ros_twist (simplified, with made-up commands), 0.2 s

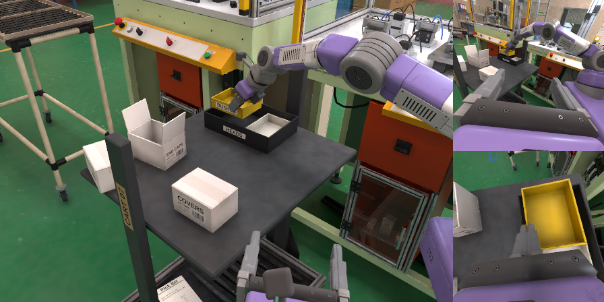R 618 -590 931, 52 -30 -80, -51 -86 0, 3. L 435 105 1088, -5 -100 -7, -100 5 -1, 94. Camera 465 451 1475, 14 -82 -56, -99 -17 -1

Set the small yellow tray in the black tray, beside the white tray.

right_twist: {linear: {x: -0.029, y: -0.093, z: -0.007}, angular: {x: 0.00, y: 0.00, z: 0.00}}
right_gripper: {position: 0.000}
left_twist: {linear: {x: 0.000, y: 0.000, z: 0.000}, angular: {x: 0.00, y: 0.00, z: 0.00}}
left_gripper: {position: 0.094}
